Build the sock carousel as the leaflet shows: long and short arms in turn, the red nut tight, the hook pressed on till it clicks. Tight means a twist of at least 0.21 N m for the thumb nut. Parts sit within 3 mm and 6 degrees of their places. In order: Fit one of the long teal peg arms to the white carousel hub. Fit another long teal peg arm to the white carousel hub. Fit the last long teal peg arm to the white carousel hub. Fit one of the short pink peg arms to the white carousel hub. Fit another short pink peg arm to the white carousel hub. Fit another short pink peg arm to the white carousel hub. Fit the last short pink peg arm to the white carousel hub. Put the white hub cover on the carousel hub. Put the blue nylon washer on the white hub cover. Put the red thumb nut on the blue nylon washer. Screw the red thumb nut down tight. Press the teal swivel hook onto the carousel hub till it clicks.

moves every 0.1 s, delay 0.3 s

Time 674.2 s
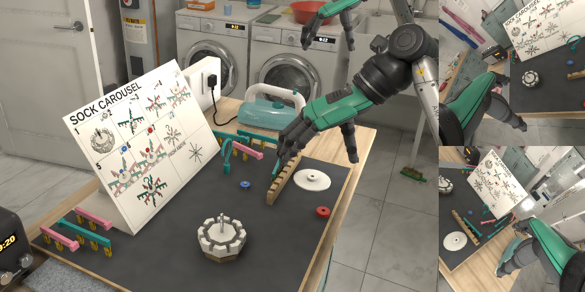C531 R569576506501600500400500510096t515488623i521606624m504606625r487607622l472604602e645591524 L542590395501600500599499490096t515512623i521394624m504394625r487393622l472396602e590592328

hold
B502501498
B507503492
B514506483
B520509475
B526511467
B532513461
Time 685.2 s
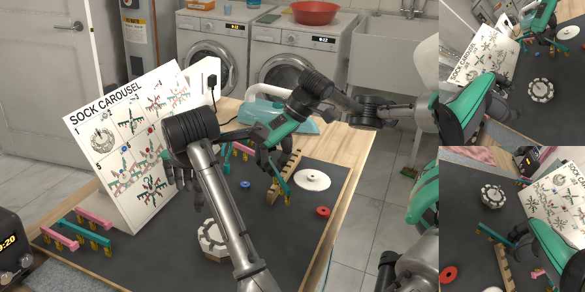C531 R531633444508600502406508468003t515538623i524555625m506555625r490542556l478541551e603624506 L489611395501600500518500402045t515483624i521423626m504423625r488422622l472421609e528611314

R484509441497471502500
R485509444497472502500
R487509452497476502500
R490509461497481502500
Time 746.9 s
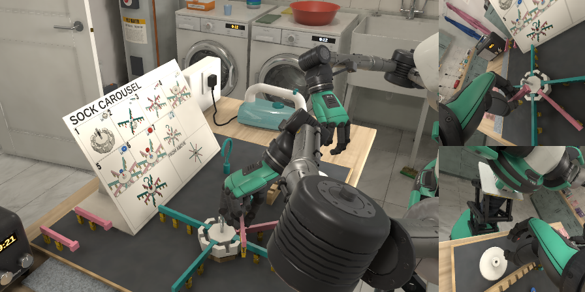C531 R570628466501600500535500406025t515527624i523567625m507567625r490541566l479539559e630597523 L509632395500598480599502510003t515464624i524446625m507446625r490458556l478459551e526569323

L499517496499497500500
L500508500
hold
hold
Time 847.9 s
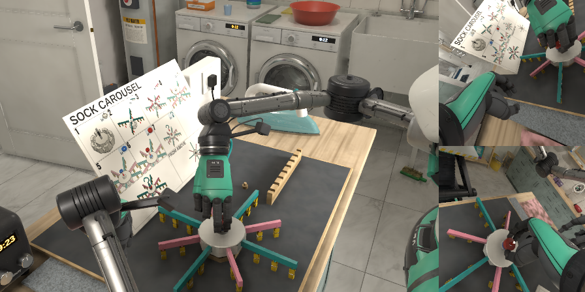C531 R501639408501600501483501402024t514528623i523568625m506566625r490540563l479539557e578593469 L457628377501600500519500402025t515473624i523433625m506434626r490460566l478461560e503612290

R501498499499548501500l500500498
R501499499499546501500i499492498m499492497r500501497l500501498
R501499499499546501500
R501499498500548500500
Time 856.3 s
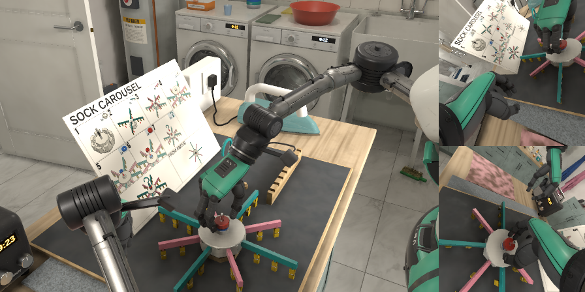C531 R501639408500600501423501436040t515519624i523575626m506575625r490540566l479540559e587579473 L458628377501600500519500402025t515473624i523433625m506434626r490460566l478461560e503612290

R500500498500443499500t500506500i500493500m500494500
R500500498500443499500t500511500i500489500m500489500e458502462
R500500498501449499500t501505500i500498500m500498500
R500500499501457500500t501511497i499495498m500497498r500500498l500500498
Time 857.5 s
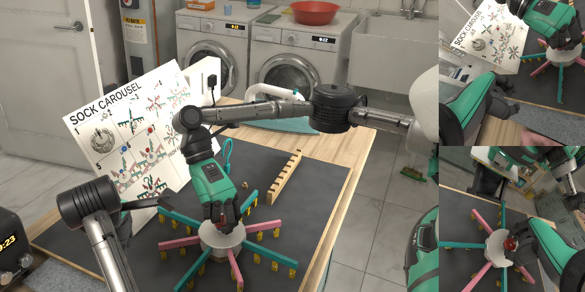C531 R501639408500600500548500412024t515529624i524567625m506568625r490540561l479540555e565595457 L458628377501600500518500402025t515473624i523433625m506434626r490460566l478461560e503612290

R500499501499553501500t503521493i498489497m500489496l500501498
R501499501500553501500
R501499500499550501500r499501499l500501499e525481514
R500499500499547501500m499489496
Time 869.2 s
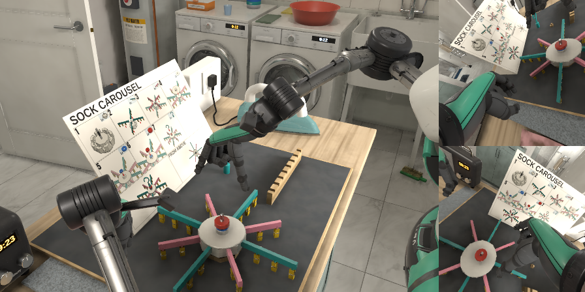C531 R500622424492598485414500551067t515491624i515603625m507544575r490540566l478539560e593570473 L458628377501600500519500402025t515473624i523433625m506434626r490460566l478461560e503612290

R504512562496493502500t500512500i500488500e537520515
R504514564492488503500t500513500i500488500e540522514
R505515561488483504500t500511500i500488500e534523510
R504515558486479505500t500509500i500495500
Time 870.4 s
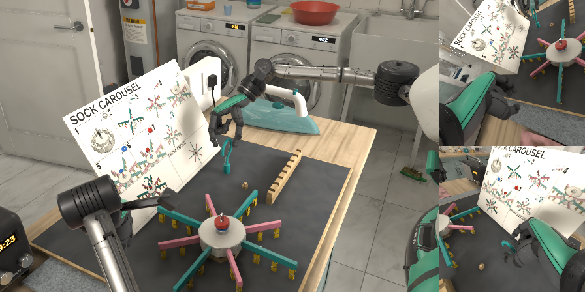C531 R502636482503584446400502497015t515525624i516567625m507544573r490540565l479539559e602594480 L457628377501600500519500402025t515473624i523433625m506434626r490460566l478461560e503612290

R500513501
R500508500
R500504500
hold
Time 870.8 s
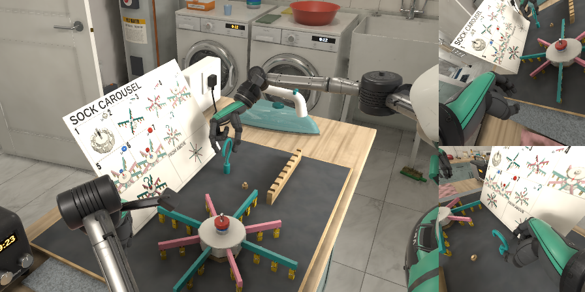C531 R503643485506582443400501492020t515522624i515571625m506544574r490540566l479539560e597597478 L457628377501600500519500402025t515473624i523433625m506434626r490460566l478461560e503612290

hold
hold
hold
hold
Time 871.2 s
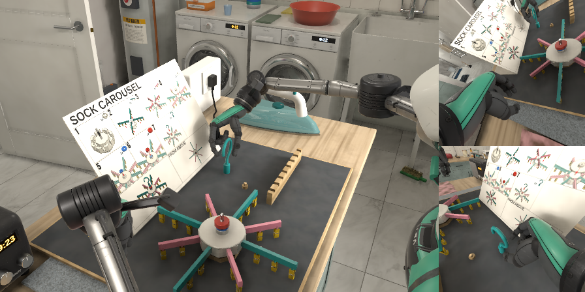C531 R503646485506582443400501492020t515522625i515571625m506544574r490540566l479539560e597598478 L458628377501600500519500402025t515473624i523433625m506434626r490460566l478461560e503612290

hold
hold
hold
R501504496500499500500
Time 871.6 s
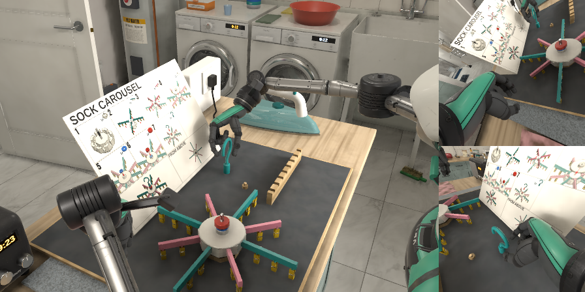C531 R503646485506582443400501492020t515522625i515571625m506544574r490540566l479539560e597598478 L458628377501600500519500402025t515473624i523433625m506434626r490460566l478461560e503612290

R502509493499498501500
R502513491
R502514490e505502502
R501511491
R501508494t500504500i500497500
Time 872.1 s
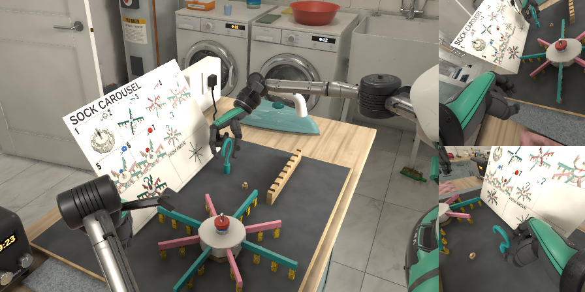C531 R503648484506582442400501490020t515522625i515571625m506544574r490540566l479539560e598600478 L458628377501600500519500402025t515473624i523433625m506434626r490460566l478461560e503612290

R500505496500499500500t500506500i500495500
R500503498t500506500i500495500
Rt500505500i500495500
Rt500505500i500495500
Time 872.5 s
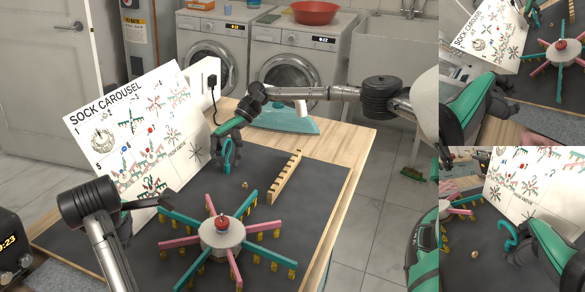C531 R504653480506581442400501490017t515524625i515569625m506544574r490540566l479539560e599600479 L458628377501600500519500402025t515473624i523433625m506434626r490460566l478461560e503612290

Rt500504500i500495500
Rt500505500i501494500
Rt500500499i501494500
Rt500507498i501493498m500500499r500500499l500500499
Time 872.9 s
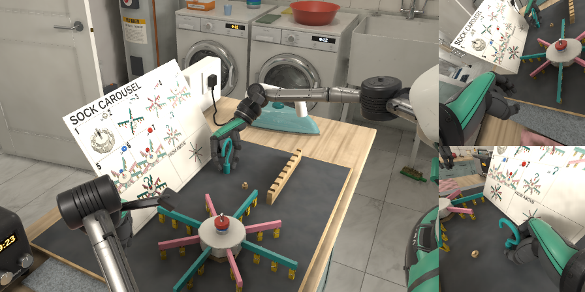C531 R503653480507581442401500489008t515531625i515563626m506544574r490540566l479539560e599601479 L458628377501600500519500402025t515473624i523433625m506434626r490460566l478461560e503612290

Rt501515495i502487495m500500497r500500497l500500497
Rt502522492i503482492l501500497
Rm500500497r500500497
Ri503481492m500500497r500500497l501501497
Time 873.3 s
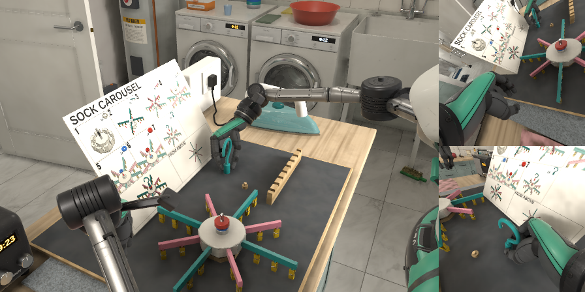C531 R503653480507581442401500489006t515531624i516560626m506544574r490540566l479539559e599601479 L458628377501600500519500402025t515473624i523433625m506434626r490460566l478461560e503612290

R500499500m500500497
R500497500m500500497r500500497l500500498
R500495500t503520493m500500497r500501497l500500498
R500493500
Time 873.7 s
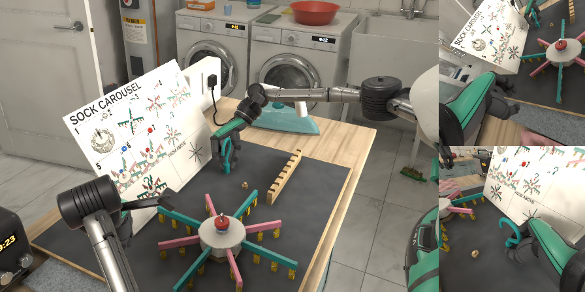C531 R503653480507581442401500489004t515533624i516560625m507544570r490540562l479540555e599601479 L458628377501600500519500402025t515473624i523433625m506434626r490460566l478461560e503612290

R500491499m500500497r500501497l500501498
R501485499
R501480500
R500479500m500501498r499501499l500501499
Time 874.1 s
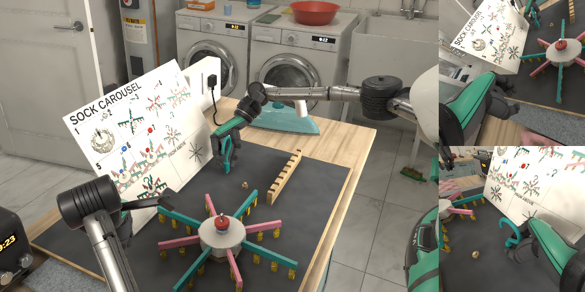C531 R503651480506581442401500489004t515533624i516560625m507544566r490541558l479540553e599600479 L458628377501600500519500402025t515473624i523433625m506434626r490460566l478461560e503612290

R500483500
R500490500
R500496500
hold
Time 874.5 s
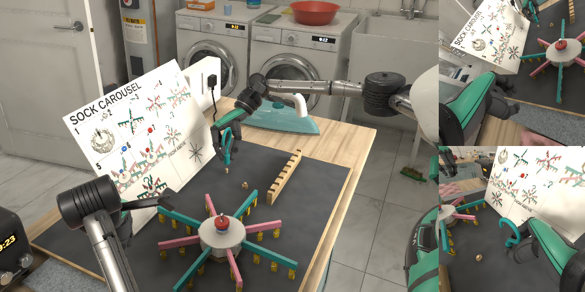C531 R503643480506582442401500489004t515533624i516560625m507545564r490542556l478541551e600597479 L458628377501600500519500402025t515473624i523433625m506434626r490460566l478461560e503612290

hold
R500496492500501501500
R500492482
R499489467500501500500e517492503
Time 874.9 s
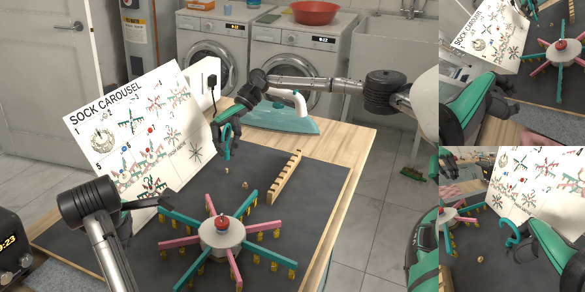C531 R503642480507581442401501489004t515533624i516560625m507545563r490542556l478542551e600597479 L458628377501600500519500402025t515473624i523433625m506434626r490460566l478461560e503612290

R499487454500502500500e517490504
R498486445500502500500e516490503
R498486443500503500500e511491502
R498486442500503501500e507490501
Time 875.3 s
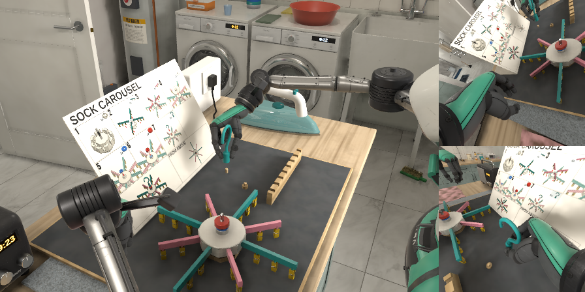C531 R503638467505582442400500491004t515533624i516560625m507545563r490542556l478542551e606594481 L458628377501600500519500402025t515473624i523433625m506434626r490460566l478461560e503612290

R498487442500502501500
R498486442500502500500
R498486442500503500500
R498487443e488485497
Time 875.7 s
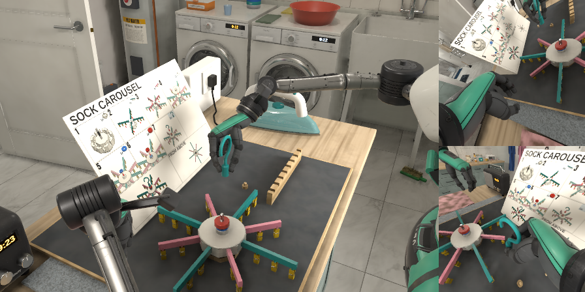C531 R503633443502582443400500495004t515533624i516560625m507545563r490542556l478542551e609590481 L458628377501600500518500402025t515473624i523433625m506434626r490460566l478461560e503612290

R498489445500502501500e486483496
R498491453500502500500
R499494463500502500500
R500499476
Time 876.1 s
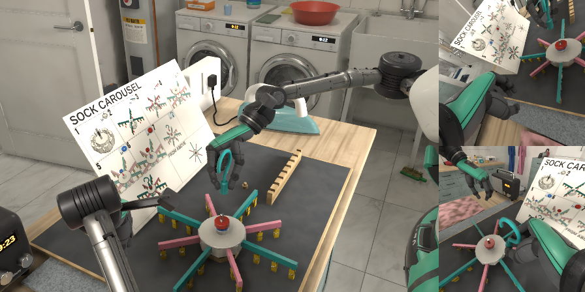C531 R502628420500582443400499499004t515533624i516560625m507545563r490542556l478542551e604584480 L458628377501600500518500402025t515473624i523433625m506434626r490460566l478461560e503612290

R500502487
hold
R500501499
Rt504520493r500501499
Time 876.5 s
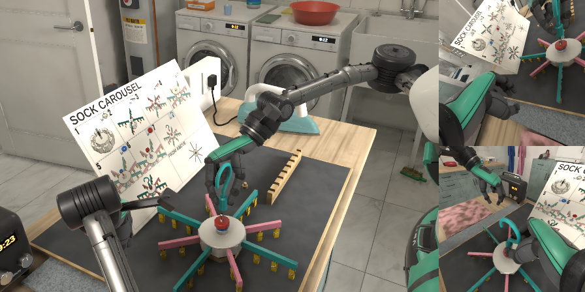C531 R502627409499583444400499501004t515533624i516560625m507545563r490542556l478542551e600581479 L458628377501600500518500402025t515473624i523433625m506434626r490460566l478461560e503612290

hold
R500500500
R500503500
R499507501500501499500
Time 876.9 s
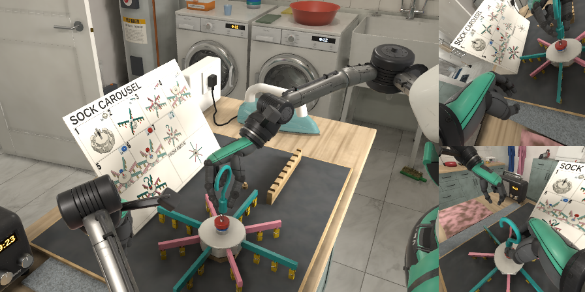C531 R502627408499582443400499500004t516533624i516560625m507545563r490542556l478542551e600581479 L458628377501600500519500402025t515473624i523433625m506434626r490460566l478461560e503612290

R499510501
R500512500
R501512500
R501512500
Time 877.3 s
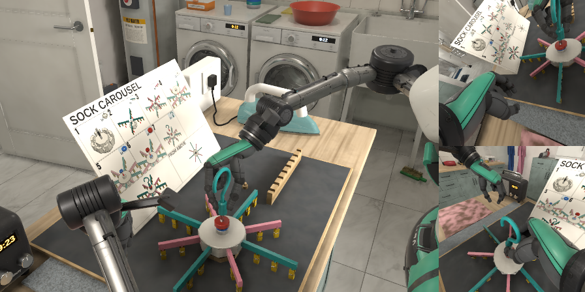C531 R501630409500582443400500501005t517533624i516560625m507545563r490543556l478542551e599582478 L458628377501600500519500402025t515473624i523433625m506434626r490460566l478461560e503612290

R501508500
R501506499e498498499
hold
Rt501520494
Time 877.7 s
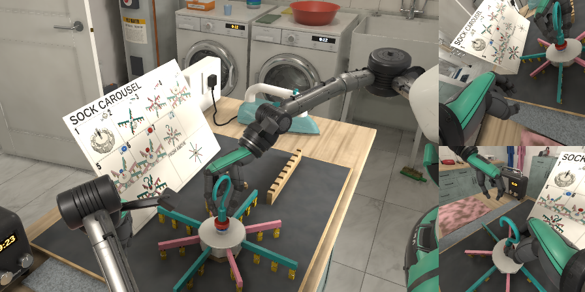C531 R501633409499582443400500501004t517533624i516560625m507545563r490543556l478542551e599583479 L458628377501600500519500402025t515473624i523433625m506434626r490460566l478461560e503612290

R501505499
hold
R501503499
R501502499
R500500499
R501498499
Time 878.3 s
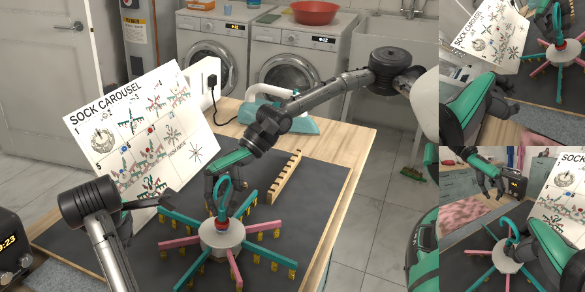C531 R501633409499582443400500501004t517533624i516560625m507545563r490543556l478542551e599583479 L458628377501600500519500402025t515473624i523433625m506434626r490460566l478461560e503612290

R501497499
R500497499
R500497499
hold
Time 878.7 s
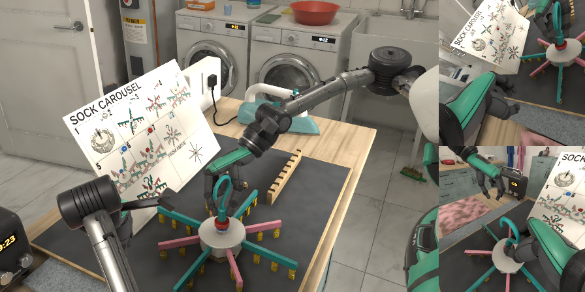C531 R501633409500582443400500501004t517533625i516560625m507545563r490543556l478542551e599582479 L457628377501600500519500402025t515473624i523433625m506434626r490460566l478461560e503612290

hold
hold
R500497500
R501496500
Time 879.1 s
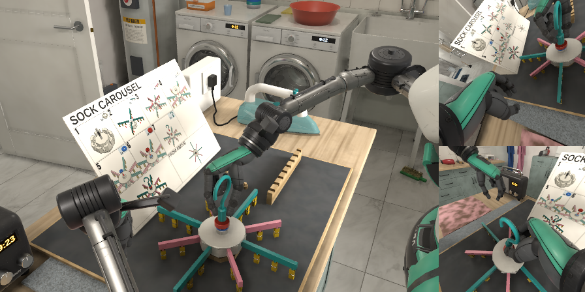C531 R501633408500582443400500501004t516533625i516560625m507545563r490543556l478542551e599582478 L457628377501600500519500402025t515473624i523433625m506434626r490460566l478461560e503612290

R501496500
hold
hold
R500499500
hold
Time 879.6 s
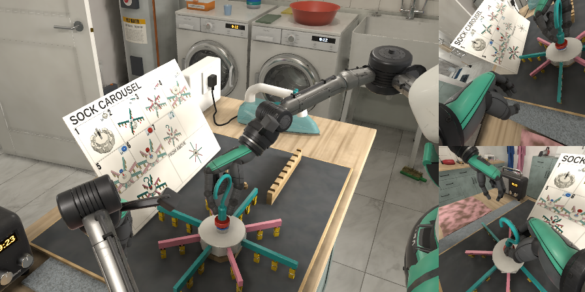C531 R501632408500582443400500501004t516533625i516560625m507545563r490543556l478542551e599582478 L457628377501600500519500402025t515473624i523433625m506434626r490460566l478461560e503612290

R500501500
R500502500
R500503500
R501503500t501515495i502485495
R501502500500498500500t500505499i500495499
R500501499500496500500t500499500i500501500
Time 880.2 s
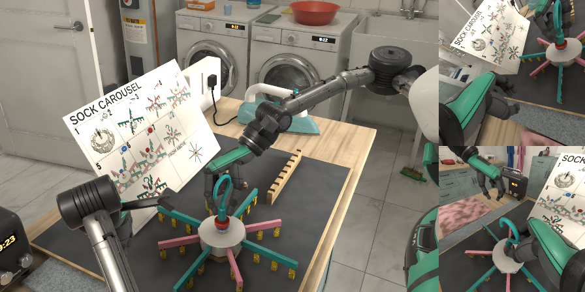C531 R501632408500582443400500501004t516533625i516560625m507545563r490543556l478542551e599582478 L457628377501600500519500402025t515473624i523433625m506434626r490460566l478461560e503612290

R500501499t500498500
Rt500498500i500501500
R501498501t500498500i500502500
R501494504t500494500i500506500m500500502r500499501l500499501
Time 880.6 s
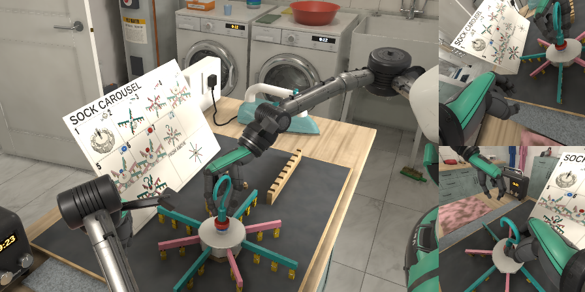C531 R501633409501582443400500499006t516532625i515561626m507545563r490543556l478542551e598583478 L458628377501600500519500402025t515473624i523433625m506434626r490460566l478461560e503612290

R500489507t500491500i500510500m500500504r500499502
R500485510t499493500i499507500m500500505r500500505l501498505
R500481512m500500506r500499504l501499504
R500480513m500500506r500499507
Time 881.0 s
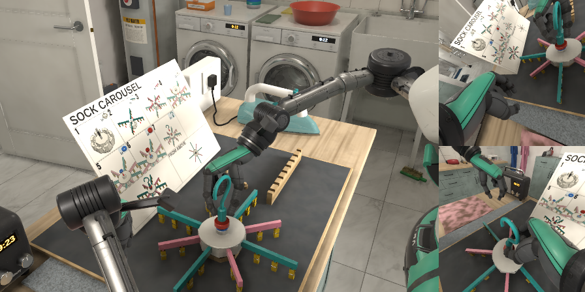C531 R501632409501582443400500498013t516527625i516566625m507545564r490542556l478541551e599583479 L458628377501600500519500402025t515473624i523433625m506434626r490460566l478461560e503612290

R503485511502500499500m500500502l501499503
R507491508504500499500m499500502r500499504
R516492509508500500500r500500502l500499502e515490502
R526489513512500500500r500500501l500500502e524488503
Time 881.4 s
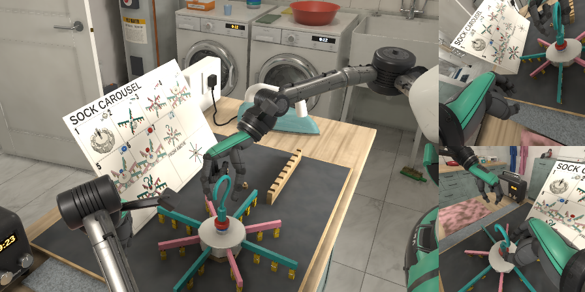C531 R501624414501583444400500498021t515522625i515572626m507545571r490541563l478540556e602582479 L458628377501600500519500402025t515473624i523433625m506434626r490460566l478461560e503612290

R535485518517500500500m500500501e530488502
R541483521520499500500e536490502
R544482523522499500500m500499501
R543481523522499500500
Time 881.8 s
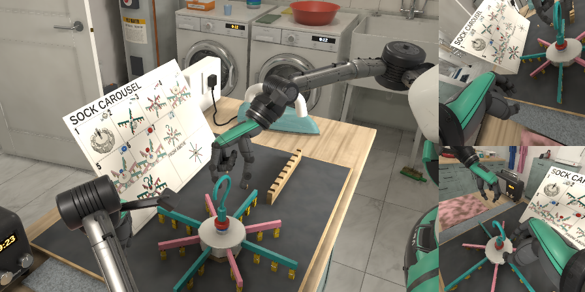C531 R509621420501589455400501498021t515522625i515572626m506544572r490540566l479539559e611578480 L457628377501600500519500402025t515473624i523433625m506434626r490460566l478461560e503612290

R538484520520500499500m500499501
R531488516516500499500m500500501
R522492511511500499500
R514495507507499499500
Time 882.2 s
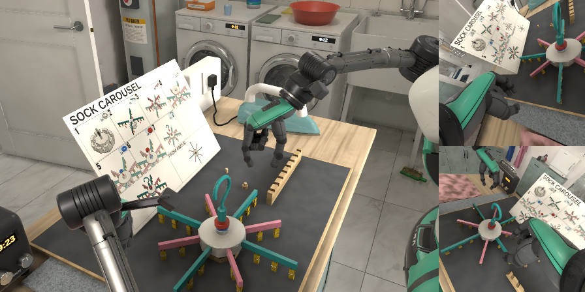C531 R524615429500598481400499498021t515522625i515572626m506544573r490540566l479539559e623577481 L458628377501600500518500402025t515473624i523433625m506434626r490460566l478461560e503612290

R507497503504499499500
hold
hold
hold
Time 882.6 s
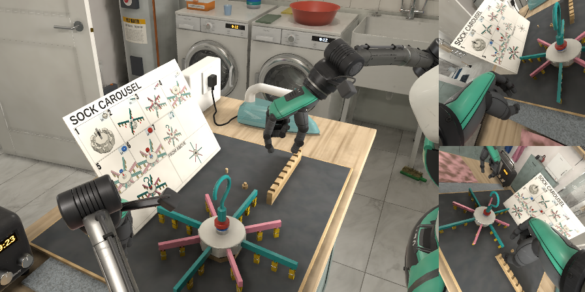C531 R535611435500600498400500497021t515522625i515572626m506543574r490540566l479539559e631578480 L458628377501600500519500402025t515473624i523433625m506434626r490460566l478461560e503612290

hold
hold
hold
hold
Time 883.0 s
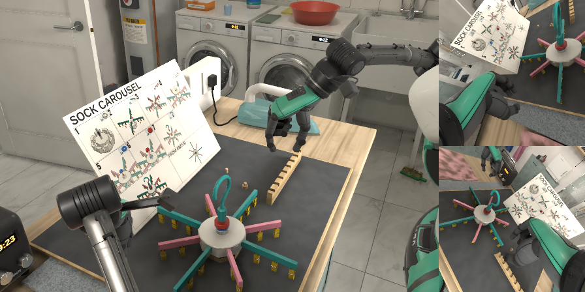C531 R535611435501600499400501497021t515522625i515572626m506543574r490540566l479539559e631578480 L458628377501600500519500402025t515473624i523433625m506434626r490460566l478461560e503612290

hold
hold
hold
hold
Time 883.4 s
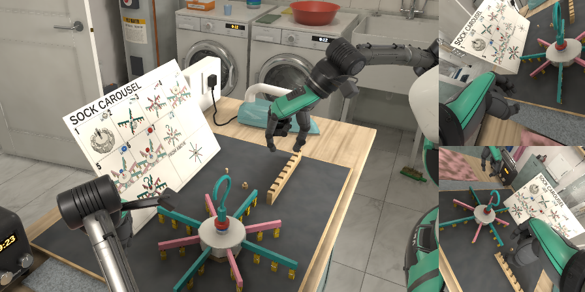C531 R535611435501600499400501497021t515522625i515572626m506543574r490540566l479539559e631578480 L458628377501600500519500402025t515473624i523433625m506434626r490460566l478461560e503612290

hold
hold
hold
hold
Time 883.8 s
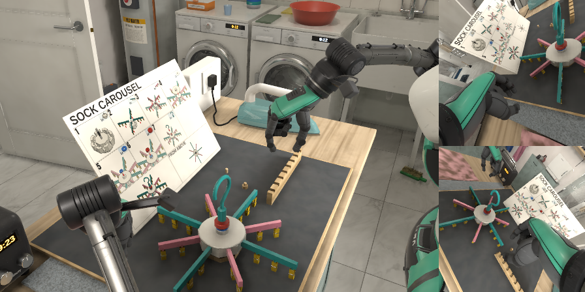C531 R535611435501600499400501497021t515522625i515572626m506543574r490540566l479539559e631578480 L458628377501600500519500402025t515473624i523433625m506434626r490460566l478461560e503612290

done
